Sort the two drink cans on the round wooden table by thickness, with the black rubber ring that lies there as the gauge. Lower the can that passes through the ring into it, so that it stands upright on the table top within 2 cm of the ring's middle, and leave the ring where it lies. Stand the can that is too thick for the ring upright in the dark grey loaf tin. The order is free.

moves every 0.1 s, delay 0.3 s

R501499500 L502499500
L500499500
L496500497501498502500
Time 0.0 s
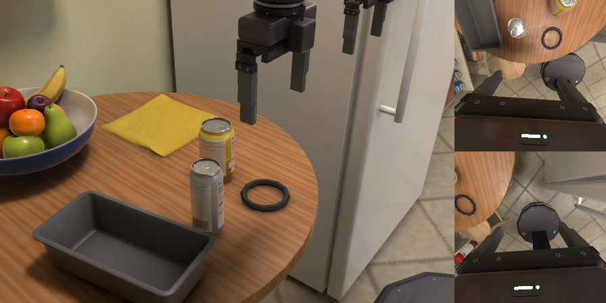C533 R567589478500600500563500578110e654560487 L518581401500600500563500578110e555493341

R502500500 L489502494501494506500
L483504490502490509500e514517493
L479507488503487510500e518524492
L477511488504485511500e521531494
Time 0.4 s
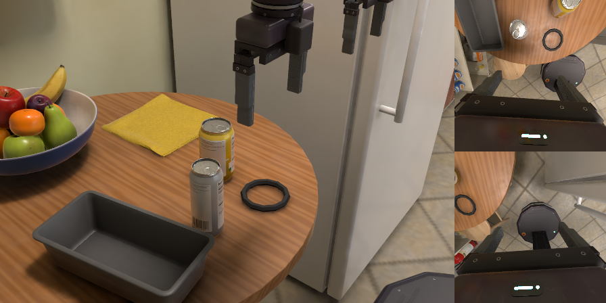C533 R567589478500600500563500578110e654560487 L515582400496600501560501580110e557495340

L477515489504484512500e523537497
L480518494503483511500e521542503
L485521501503482510500e520546509
L490522509504484508500e518546515
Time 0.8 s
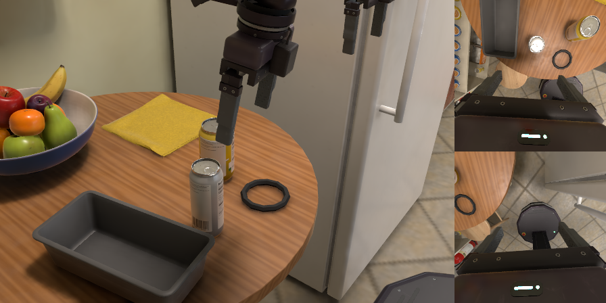C533 R567589478500600500563500578110e654560487 L504587394480598504540505591110e566508337

L494521516504486505500e515544519
L496518520503488504500e510537522
L499515521502491503500e507530521
L501510518502494502500e504521517
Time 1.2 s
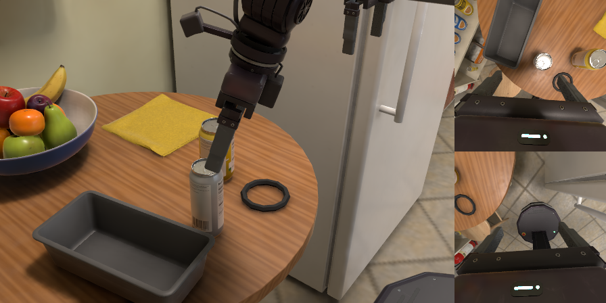C533 R567589478500600500563500578110e654560487 L498598399468595503514502599110e574528343

L501505512e502513511
L501501505
hold
L502499500
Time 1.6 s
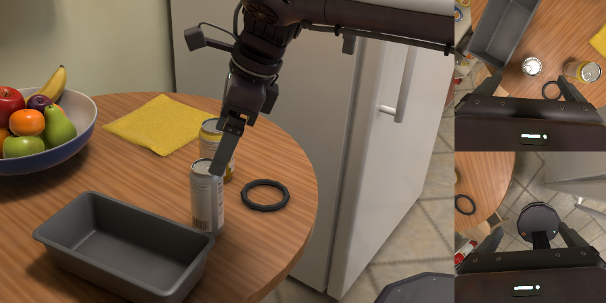C533 R567589479500600500563500578110e654560487 L498602405466594502507500600110e576538351

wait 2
L502499500500499500500
L501502500
L498509500
L495517500500500500488
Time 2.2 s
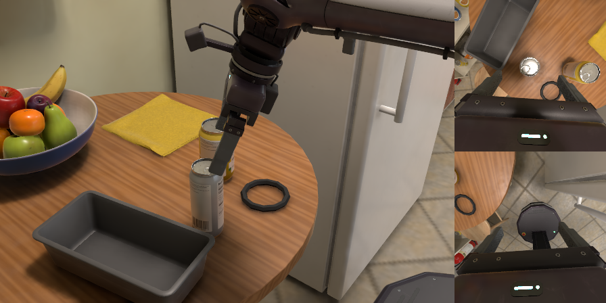C533 R567589478500600500563500578110e654560487 L498602406466594502506500600110e576538351

L491525501
L489530501500501500478
L490529501
L492524501500500501488
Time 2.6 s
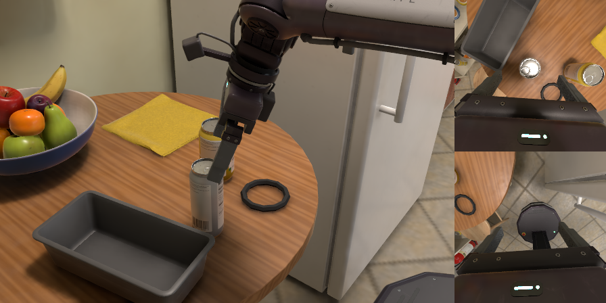C533 R567589478500600500563500578110e654560487 L495610406466594502506500600110e576539352

L495517500
L498509500
L500503500
hold
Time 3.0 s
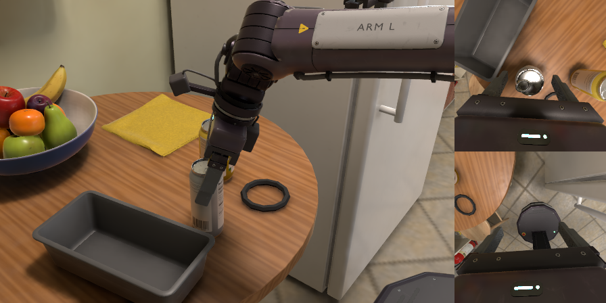C533 R567589478500600500563500578110e654560487 L492620406466594502506500600087e574540355

hold
L502499500500500500460
L502499500500500500460
L501498500500500500460
hold
L501499500500500500460
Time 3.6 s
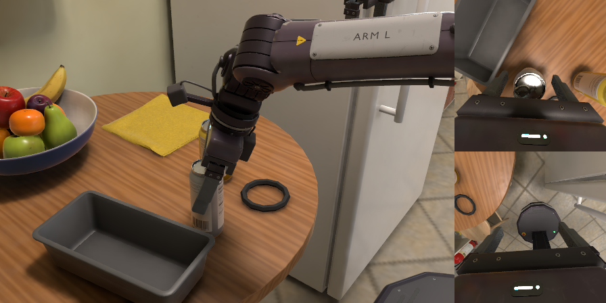C533 R567589478500600500563500578110e654560487 L491622406466594502506500600087e574541355

L501499500500500501460
L502499500500500501460
L501499500500500500490
L501499500500500500490
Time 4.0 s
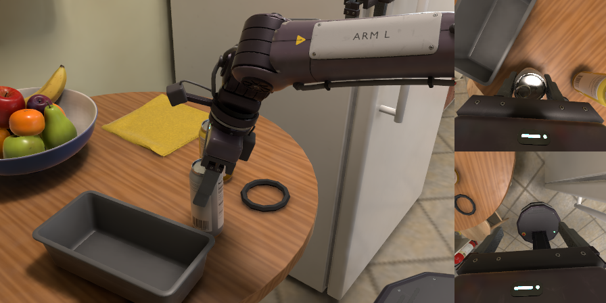C533 R567589478500600500563500578110e654560487 L491622406466594502506500600052e574540355

L501499500500500500490
hold
hold
hold
hold
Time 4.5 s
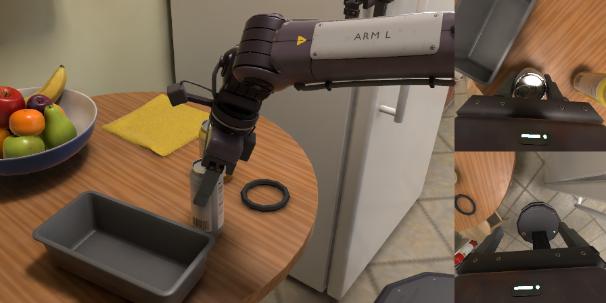C533 R567589478500600500563500578110e654560487 L491622406466594502506500600052e574541355

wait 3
L503498501
hold
hold
L502488501500501500500
L505478503500503500500
L513474511500507500500
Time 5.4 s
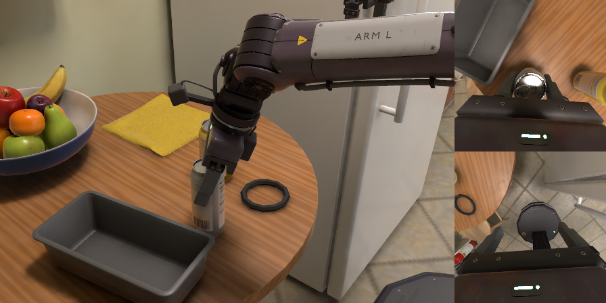C533 R567589478500600500563500578110e654560487 L491622406466594502507500600052e574541355

L524477521500511500500e502495494
L533485530500513500500
L538495535500515500500
L538501534500515500500
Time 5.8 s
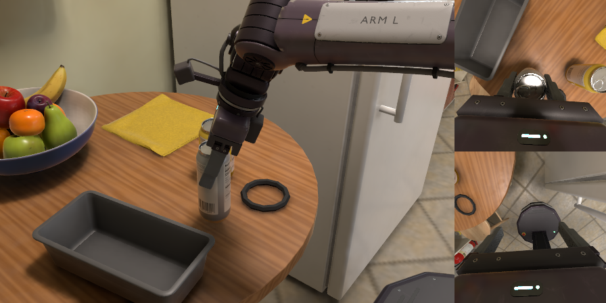C533 R567589478500600500563500578110e654560487 L497613411467594506517500599052e575539353

L535503531500513500500
R501499500 L527503524501509500500
L519503515501506500500
L510501507
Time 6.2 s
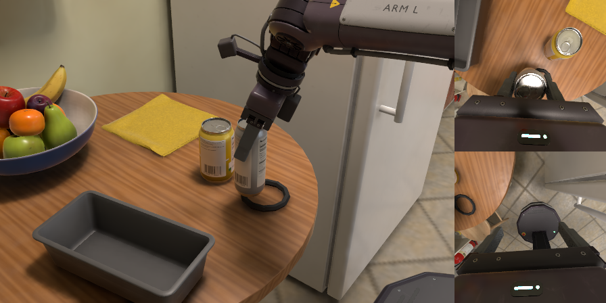C533 R567589478500600500563500578110e654560487 L512613425468594512537500593052e578539352

hold
hold
hold
L501505500
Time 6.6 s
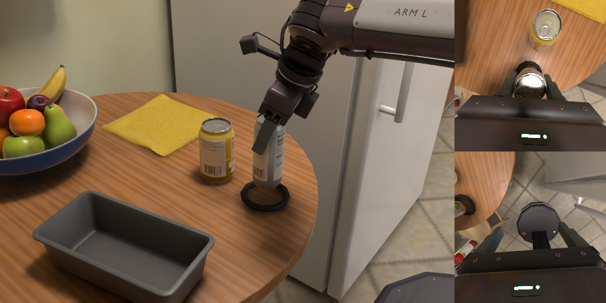C533 R567589478500600500563500578110e654560487 L517614430469594515542500591052e579540352

L500512499
L500513499
L501511499
L502509500
L502507500
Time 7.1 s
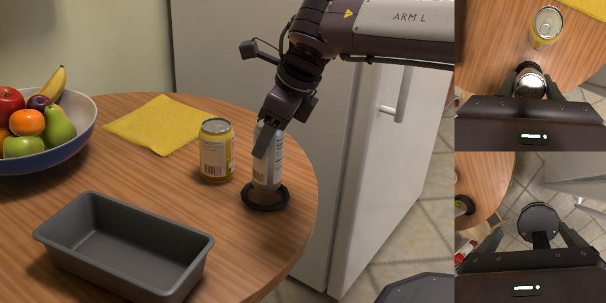C533 R567589478500600500563500578110e654560487 L517618429469594515542500591052e578540352

L501503500
hold
L502499500
hold
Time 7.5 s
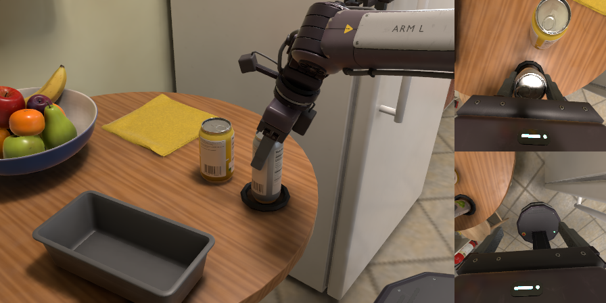C533 R567589478500600500563500578110e654560487 L517622429469594515542500591052e578540353

hold
hold
L502500500500500500535
hold
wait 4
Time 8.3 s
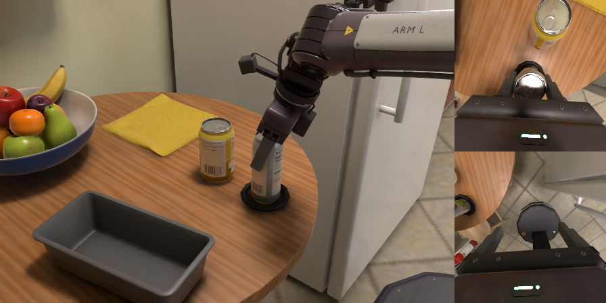C533 R567589478500600500563500578110e654560487 L517622429469594515542500591059e579540353

hold
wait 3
L501489500
L501478501
L499468502500497500500e497501502
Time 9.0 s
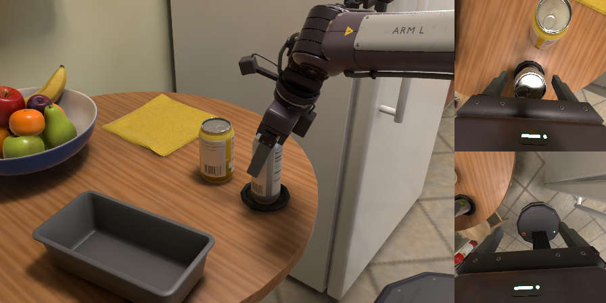C533 R567589478500600500563500578110e654560487 L517622429469594515542500591087e579540353

L497462504500494500504
L489467512499491500500
L481477522499488500511
L474489529500486500500
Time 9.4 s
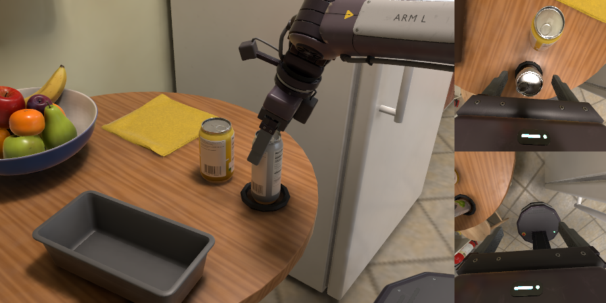C533 R567589478500600500563500578110e654560487 L516610430469594514538499592087e578541354

L474499530500487500512
L481502524500490500500
L488502515500494501500
L495501507
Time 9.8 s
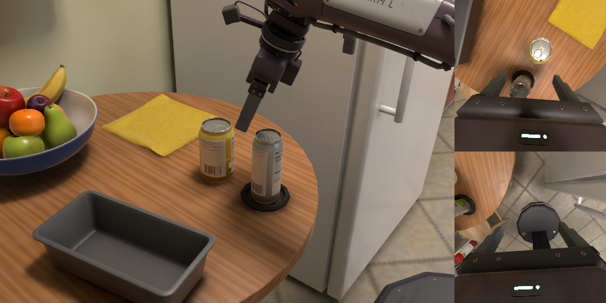C533 R567589479500600500563500578110e654560487 L506605441467594507520500598099e571550372

hold
L501498499500500500500
L501499500
hold
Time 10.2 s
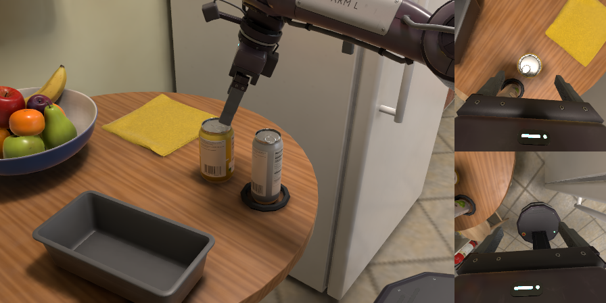C533 R567589478500600500563500578110e654560487 L502605446466594505514500599099e569551377

L501500501
L499506500
L496514501
L493523501
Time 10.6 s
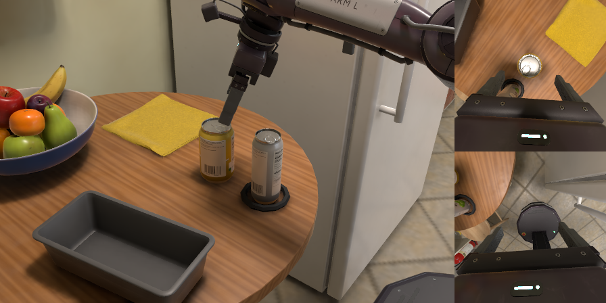C533 R567589478500600500563500578110e654560487 L502606446466594505514500599099e569551377

L490530502
L489530501
L491526501
L494518501
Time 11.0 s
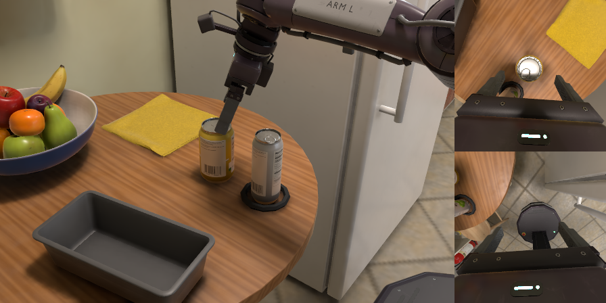C533 R567589478500600500563500578110e654560487 L499614446466594505514500599099e565548375

L497511501
L500505500
hold
L501499500
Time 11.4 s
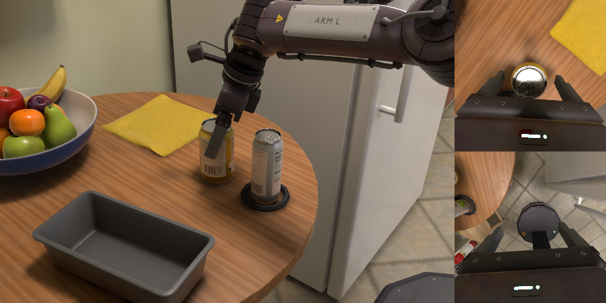C533 R567589478500600500563500578110e654560487 L495625446466594505514500599099e563547377

L501498501500500500460
L501498501500500500460
L501499500500500500460
hold
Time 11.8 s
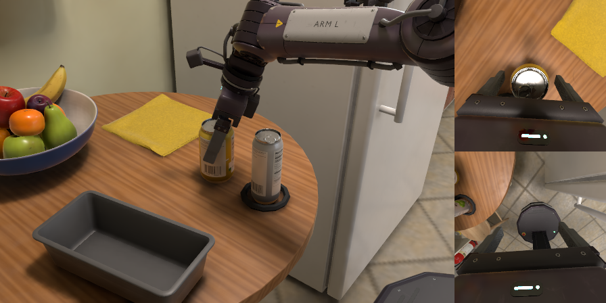C533 R567589478500600500563500578110e654560487 L495625446466594505514500599099e563547377

hold
L501499500500500500460
L502499500500500500460
L502499500500500501490
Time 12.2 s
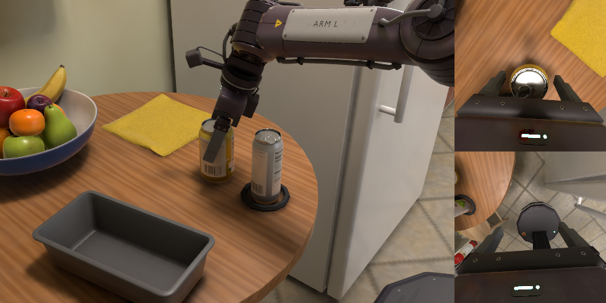C533 R567589478500600500563500578110e654560487 L495625446466594505515500599074e563548377

L502499500500500501490
L501499500500500500490
hold
hold
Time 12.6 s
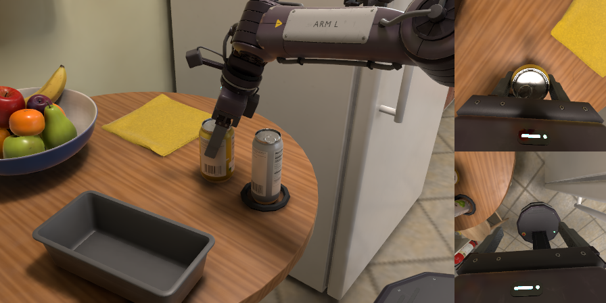C533 R567589478500600500563500578110e654560487 L495625446466594505514500599066e563547376

hold
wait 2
L501488499500499500500
L499477495
L492469484500497501500e498496494
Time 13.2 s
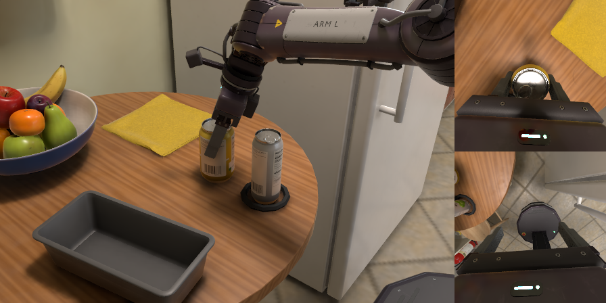C533 R567589478500600500563500578110e654560487 L495625446466594505514500599065e563547377

L486466471500495500500
L481468463500495500500
L479473458500494500500
L477478455500494500500
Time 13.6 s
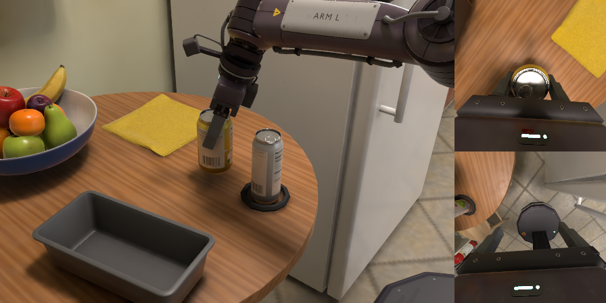C533 R567589479500600500563500578110e654560487 L492616441466594504511500599065e563547374

L477481454500494501500
L477483454499493501500
L477486454499493500500e491485488
L476489453500494500500
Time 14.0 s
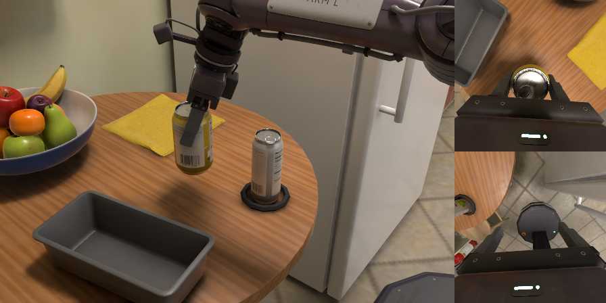C533 R567589478500600500563500578110e654560487 L482606423466594502503499600065e563543368

L476493453500494500500
L478497455500494501500
L480498459499495501500
L486500468499497500500
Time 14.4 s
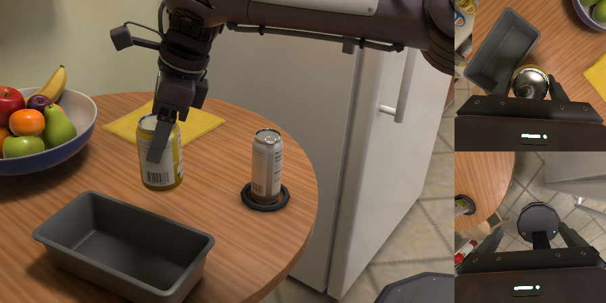C533 R567589478500600500563500578110e654560487 L471601402467594498493500600065e559537363

L491500479500498500500
L497499490
hold
L502497500
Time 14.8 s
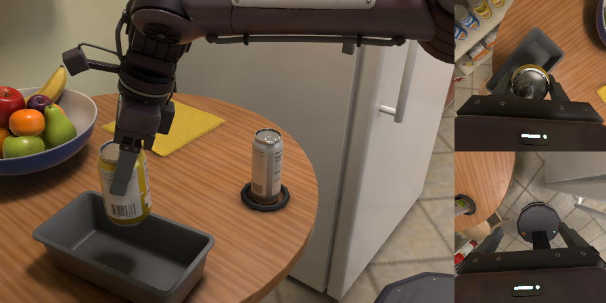C533 R567589478500600500563500578110e654560487 L462602385467594496486500599065e557533361

hold
hold
hold
L499507501
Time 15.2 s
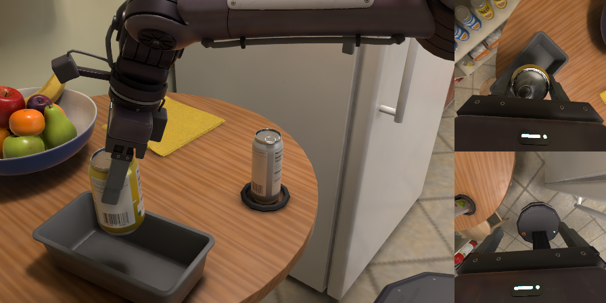C533 R567589478500600500563500578110e654560487 L462602385467594495486500599065e557533360

L498518501
L499529501
L501535501
L502532500
L503525500500500501500
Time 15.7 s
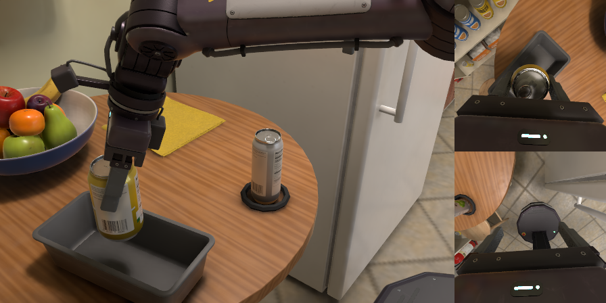C533 R567589478500600500563500578110e654560487 L460611385467594495486500599065e556534363

L503517500
L502510501
L502503501
hold
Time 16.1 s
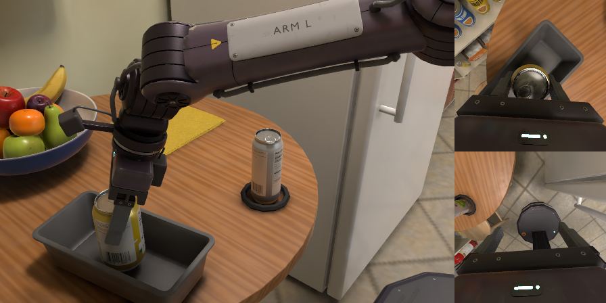C533 R567589478500600500563500578110e654560487 L460623385466594495486500599065e556537366

hold
L502500500500500500526
hold
hold
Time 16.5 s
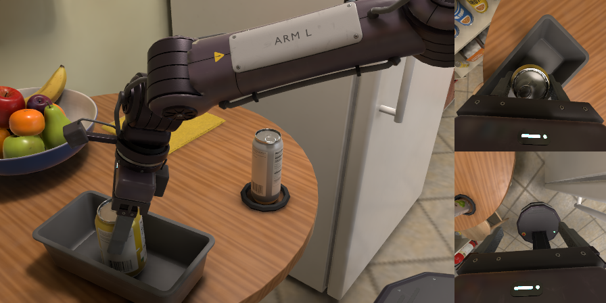C533 R567589478500600500563500578110e654560487 L460624385466594495486500599065e556537367

hold
hold
hold
L502496500
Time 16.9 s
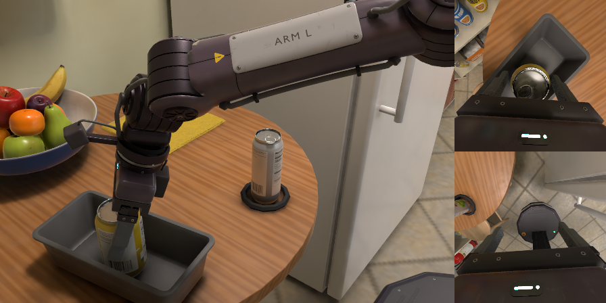C533 R567589478500600500563500578110e654560487 L460625385466594495486500599091e556537367

L503489500
L505480500
L509470501
L513462502500500500508
L518459503
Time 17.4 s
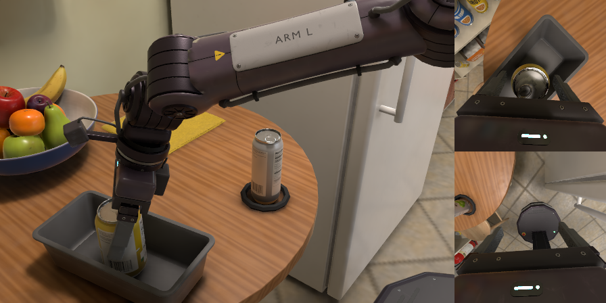C533 R567589478500600500563500578110e654560487 L461622385466594495486500599091e557537365

L524460504500500500515e509494483
L527464504
L527469503500500499519
L522478503
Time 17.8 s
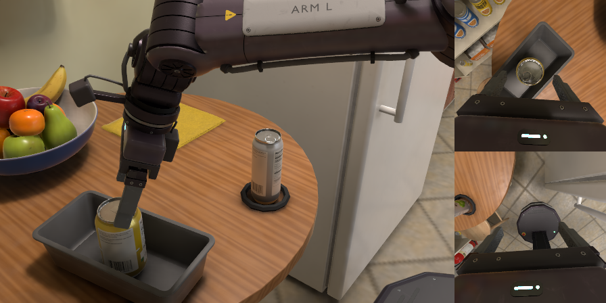C533 R567589478500600500563500578110e654560487 L468604386466594495486500599091e562534357

L515485502
L509493501
L504497501
hold
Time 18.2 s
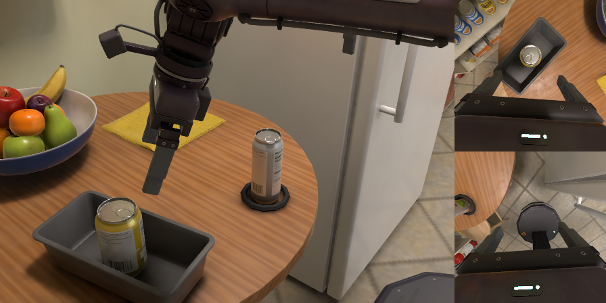C533 R568589478500600500563500578110e654561487 L477595387466594495486500599110e566534353

hold
hold
hold
hold
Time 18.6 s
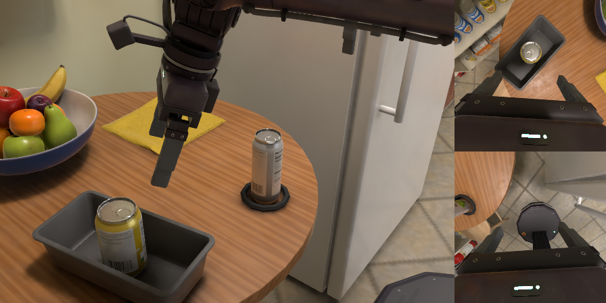C533 R567589478500600500563500578110e654560487 L478593387466594495486500599110e566534353

hold
hold
hold
hold
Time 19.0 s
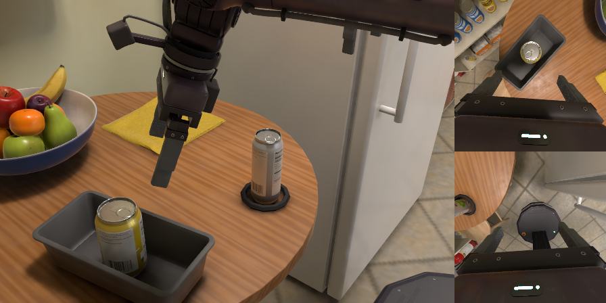C533 R567589478500600500563500578110e654561487 L478593387466594495486500599110e566534353

hold
hold
hold
hold
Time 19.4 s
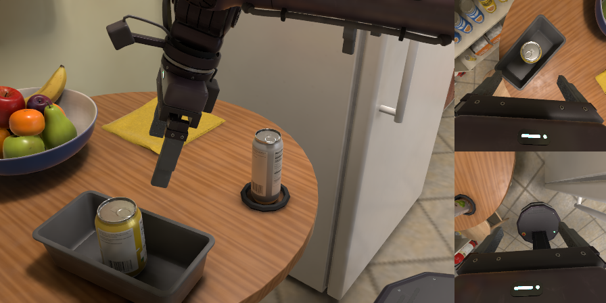C533 R567589478500600500563500578110e654561487 L478593387466594495486500599110e566534353

done
